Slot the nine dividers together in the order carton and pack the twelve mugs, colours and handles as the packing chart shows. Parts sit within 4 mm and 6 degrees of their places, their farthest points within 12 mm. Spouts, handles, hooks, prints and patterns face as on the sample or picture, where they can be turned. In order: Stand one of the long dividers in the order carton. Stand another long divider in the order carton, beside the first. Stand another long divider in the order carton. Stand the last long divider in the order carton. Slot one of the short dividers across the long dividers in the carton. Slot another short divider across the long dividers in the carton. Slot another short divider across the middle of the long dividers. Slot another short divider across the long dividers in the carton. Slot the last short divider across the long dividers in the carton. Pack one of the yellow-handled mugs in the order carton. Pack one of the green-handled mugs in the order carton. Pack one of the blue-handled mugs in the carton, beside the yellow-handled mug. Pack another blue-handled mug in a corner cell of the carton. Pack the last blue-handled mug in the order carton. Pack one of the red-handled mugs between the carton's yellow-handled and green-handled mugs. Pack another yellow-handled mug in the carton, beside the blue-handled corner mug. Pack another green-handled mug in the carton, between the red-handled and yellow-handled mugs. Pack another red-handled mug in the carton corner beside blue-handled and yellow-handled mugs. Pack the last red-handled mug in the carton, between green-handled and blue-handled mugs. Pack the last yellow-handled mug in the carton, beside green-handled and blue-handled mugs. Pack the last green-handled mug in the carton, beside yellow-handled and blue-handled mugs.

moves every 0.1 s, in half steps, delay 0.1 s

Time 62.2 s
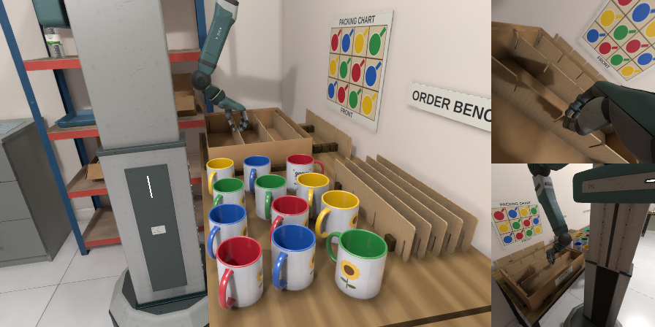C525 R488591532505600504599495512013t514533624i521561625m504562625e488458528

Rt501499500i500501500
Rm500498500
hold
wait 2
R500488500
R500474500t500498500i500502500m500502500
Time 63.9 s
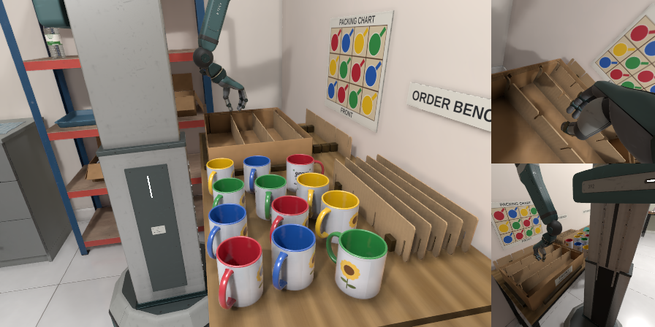C525 R485574551500600504595499532018t515530624i521564625m504563625e483438545

hold
hold
hold
B500500494
B499500483
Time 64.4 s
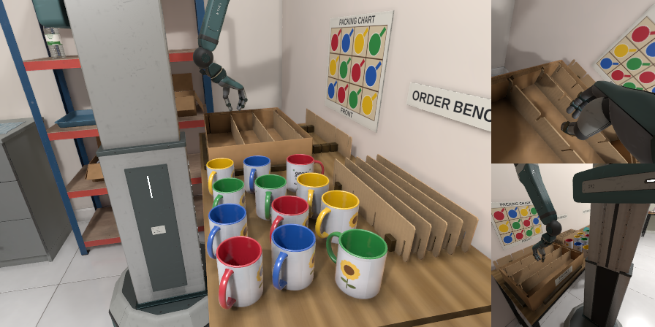C525 R485574552500600504595499533018t515530624i521564625m504563625e483438546

B498500471
R501500498 B498500460
B498500450
B497500441
R500500500 B497500435
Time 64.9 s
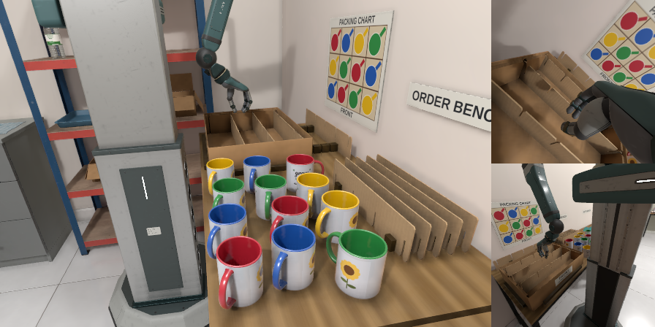C525 R491574541500600504598499521018t515530624i521564625m504563625e488438535

B496500429
B496500425
B496500423
B497500423
B497500425
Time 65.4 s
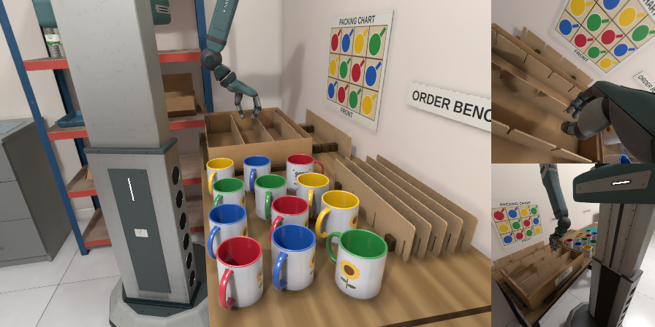C525 R500574511501600504600499491018t515530624i521564625m504563625e496438505

B497500429
B497500435
B497500442
B497500451
B498500461
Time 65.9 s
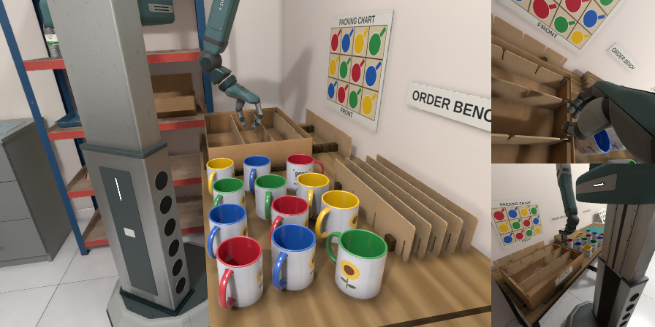C525 R500574487502600503594499466018t515530624i521564625m504563625e494438482

B499500471
B499500483
R500500503
hold
hold
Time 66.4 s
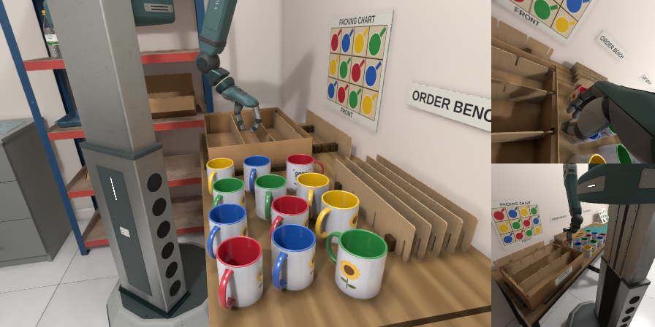C525 R499574479503600503591499460018t515530624i521564625m504563625e493438477

hold
hold
R506500502500498500500
R516500505
R537502510500494500500
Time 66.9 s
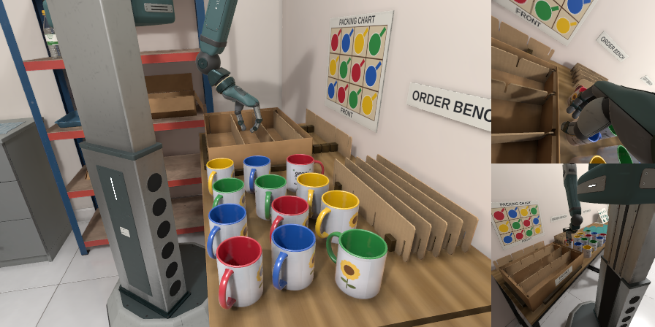C525 R501574480503600503592499461018t515530624i521564625m504563625e494437478

R558504516500490500500
R575506523500486500500
R585506530500484500500
R587506537500484500500
R585506540500484500500
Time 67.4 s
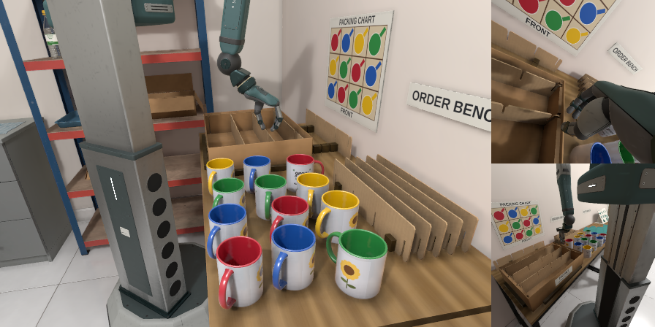C525 R518576486502600503596499471018t515530624i521564625m504563625e496436485

R584506545500484500500
R585504550500486500500
R581504555500486500500
R580506560500484500500
R578506566500484500500
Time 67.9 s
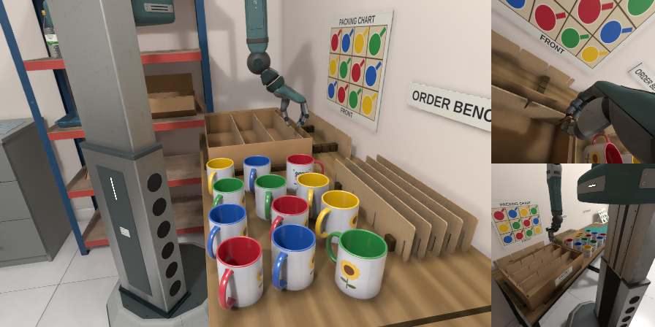C525 R541578499501600503599500486018t515530624i521564625m504563625e498438497

R577506567501486498500
R576506572501486498500
R573506576500484500500
R569506581500484500500
R570506584501486498500
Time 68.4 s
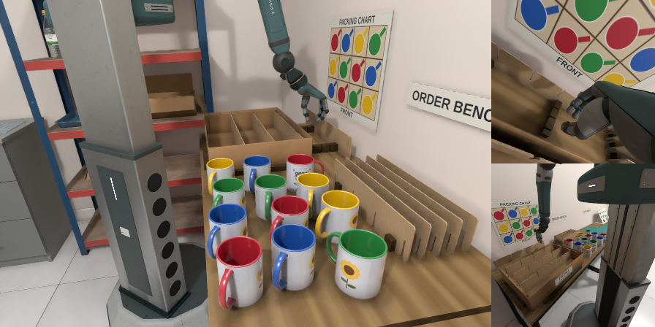C525 R561580518500600503600500500018t515530624i521564625m504563625e500444510

R566506589501486498500
R562504591501484498500
R554504585500486500500
R546504576500488500500
R530504554501492498500
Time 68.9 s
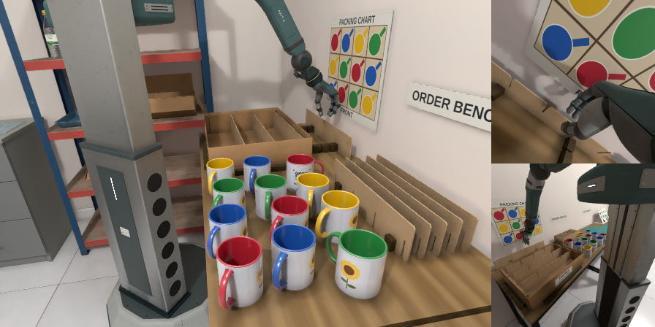C525 R579581544499600503599501515018t515530624i521564625m504563625e497460523

R513502530
R504500511
hold
Rm501503501
Rm501504501
R503502502
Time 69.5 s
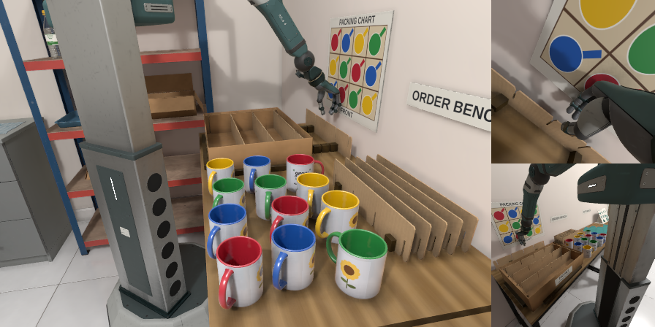C525 R580582547500600504599500516017t515530624i521564625m504561625e497463525

R505516504498498499500m500505501
R508534503m500505501
R508544503m500506501
R508542503
R508532503m500508501
